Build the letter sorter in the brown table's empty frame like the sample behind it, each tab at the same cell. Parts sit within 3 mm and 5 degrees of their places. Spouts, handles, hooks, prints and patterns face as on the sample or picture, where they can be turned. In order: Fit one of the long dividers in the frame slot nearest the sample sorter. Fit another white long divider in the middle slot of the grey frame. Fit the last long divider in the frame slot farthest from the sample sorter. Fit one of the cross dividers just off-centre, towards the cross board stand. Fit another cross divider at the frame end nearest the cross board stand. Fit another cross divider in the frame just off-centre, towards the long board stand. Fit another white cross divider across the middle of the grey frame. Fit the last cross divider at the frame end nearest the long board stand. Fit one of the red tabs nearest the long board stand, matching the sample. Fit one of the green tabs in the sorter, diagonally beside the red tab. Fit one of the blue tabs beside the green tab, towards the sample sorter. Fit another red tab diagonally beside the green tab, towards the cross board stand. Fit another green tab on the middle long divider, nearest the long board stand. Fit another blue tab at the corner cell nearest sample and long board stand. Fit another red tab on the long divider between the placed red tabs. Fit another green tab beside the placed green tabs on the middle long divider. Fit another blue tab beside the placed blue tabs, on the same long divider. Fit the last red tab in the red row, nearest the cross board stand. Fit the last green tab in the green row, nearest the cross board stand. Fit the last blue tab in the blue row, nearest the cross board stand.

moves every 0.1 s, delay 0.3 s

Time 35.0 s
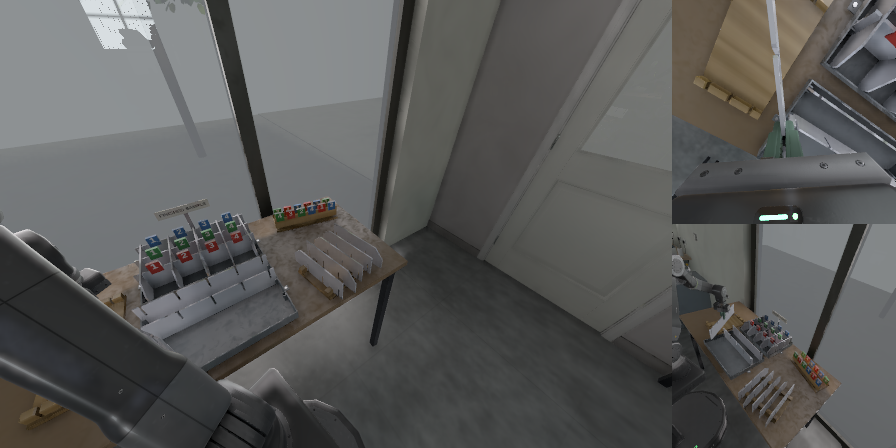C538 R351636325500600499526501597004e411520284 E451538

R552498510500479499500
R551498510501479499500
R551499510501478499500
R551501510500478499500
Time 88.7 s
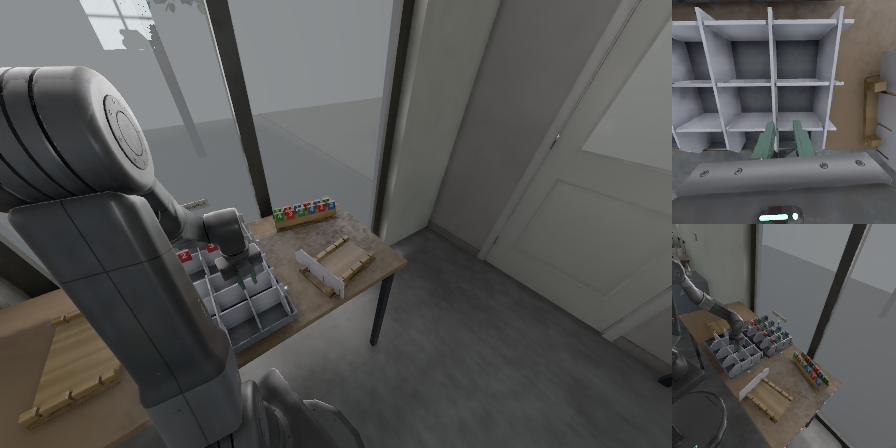C538 R431644358500600500577500563025e438515297 E451538

R548501519500496499500
R548501519500496499500
R545501518501497499500
R539500515501497499500
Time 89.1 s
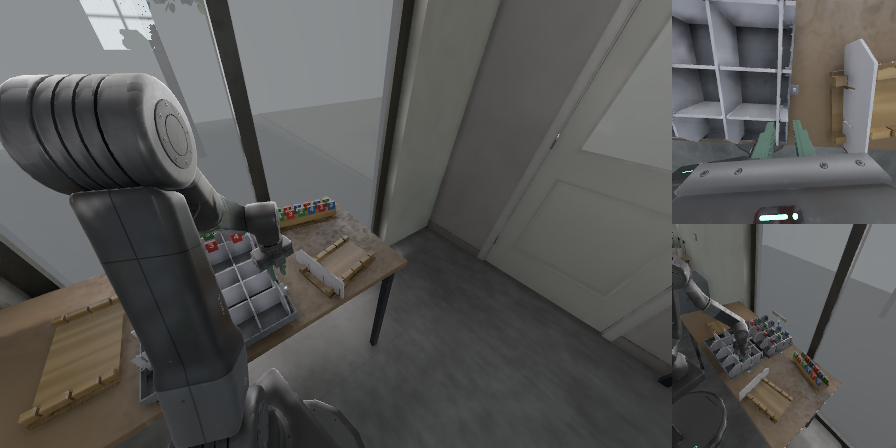C538 R452644366499600500574501568025e445517304 E451538

R529500511
R518500507500498499500
R509500503
hold
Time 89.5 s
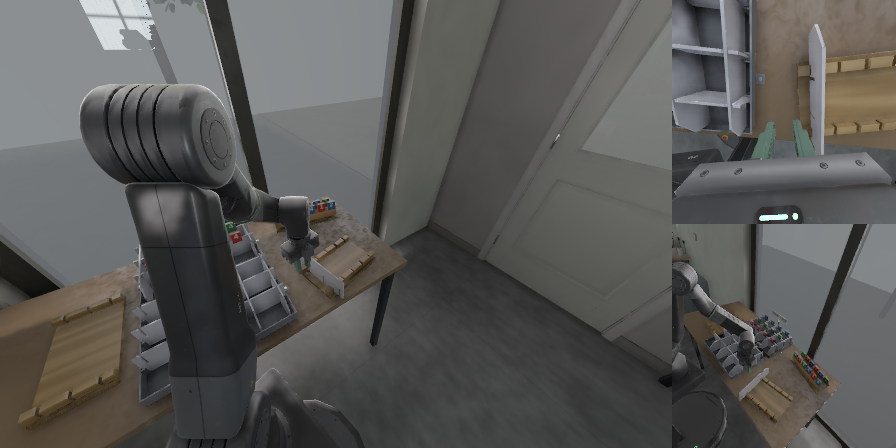C538 R470645374500600500570500571025e452519311 E451538

hold
R500499499
hold
hold
hold
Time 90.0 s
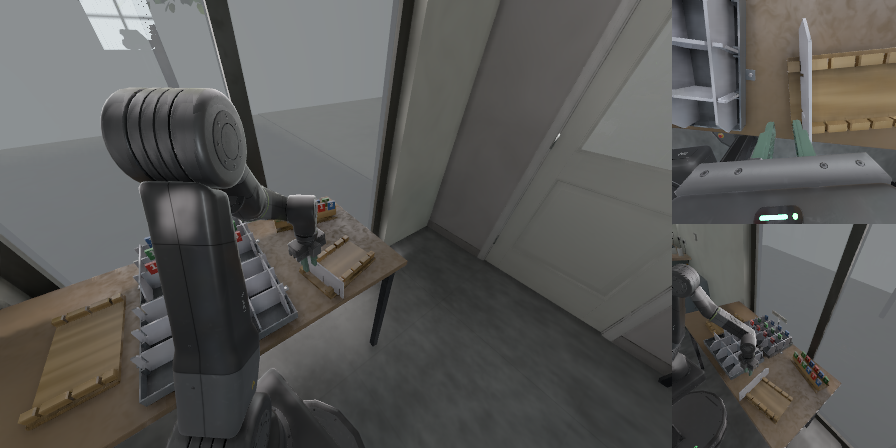C538 R474645375500600500569500572025e454520313 E451538

R499499499
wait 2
R500500500
R503500506
R506502514
R509508521
R510514524
R506521517
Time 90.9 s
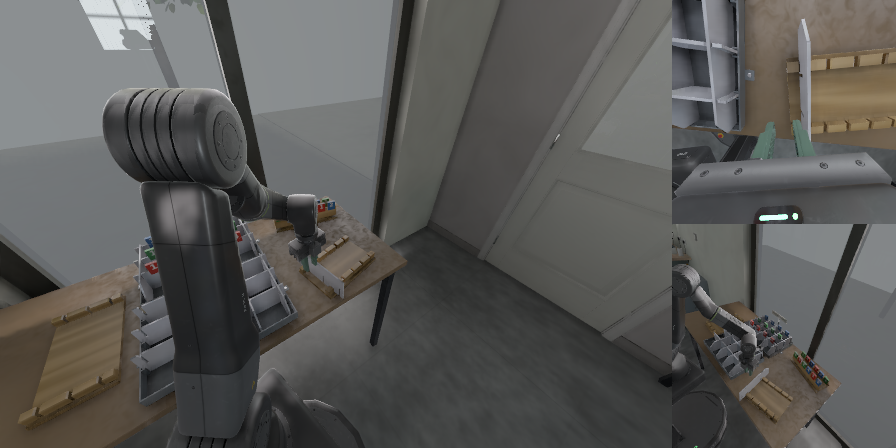C538 R474645377500600500569500572025e454521314 E451538

R502525507
R501523501
R500518500
R500510499
